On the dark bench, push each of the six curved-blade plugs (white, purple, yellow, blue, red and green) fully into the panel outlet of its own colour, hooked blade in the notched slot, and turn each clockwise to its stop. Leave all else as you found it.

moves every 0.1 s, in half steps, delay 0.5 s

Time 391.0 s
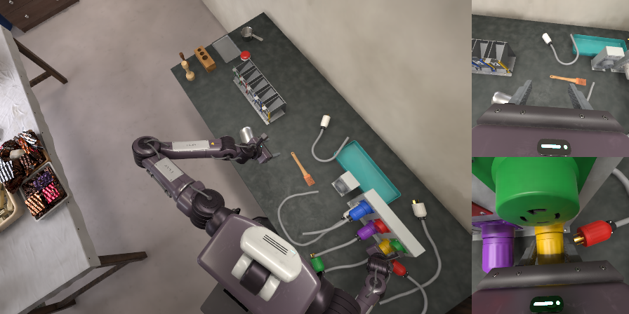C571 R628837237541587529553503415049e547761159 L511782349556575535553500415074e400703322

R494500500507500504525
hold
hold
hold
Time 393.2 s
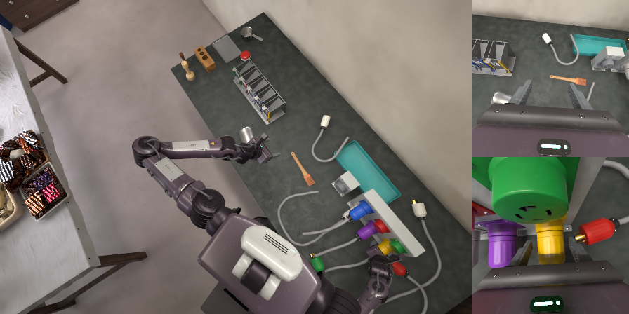C571 R626835236538586533553509415074e546761159 L511782349556575535553500415074e399703322

R503478484497468501500
R512494489497464501500
R518500491500464500500
R518502491500466500500
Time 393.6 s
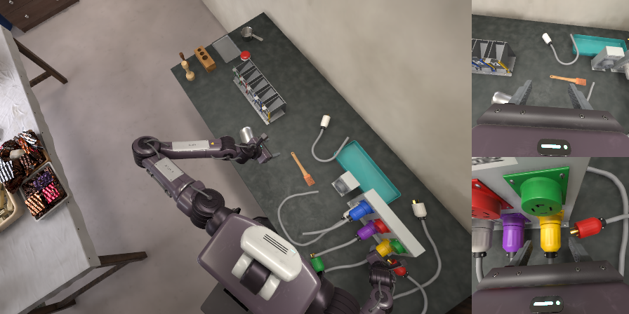C571 R622823232536586535559508420074e543756152 L510782349556575535553500415074e399703322

R518502491498466499500
R518504491498464499500
R518504491498464499500
R520504490498464499500
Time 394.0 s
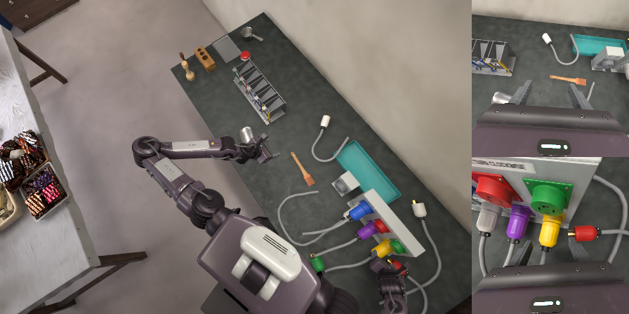C571 R622819229528587541575507435074e549751148 L511782349556575535553500415074e399703322

R520504490499466497500
R521504488499466497500
R519504487498464499500
R521502488499464497500
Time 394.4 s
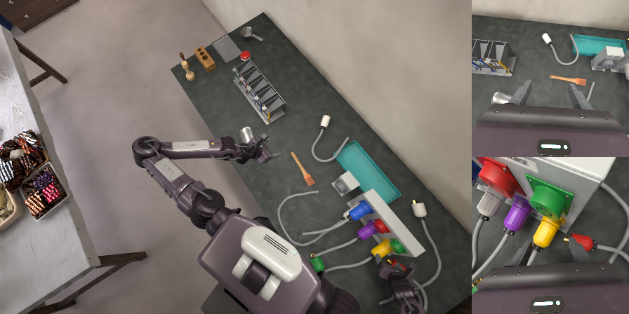C571 R627820227515587546592506460074e559748147 L511782349556575535553500415074e399703322

R521504488499466497500
R521504488498466499500
R521504488499466497500
R518504489499464497500
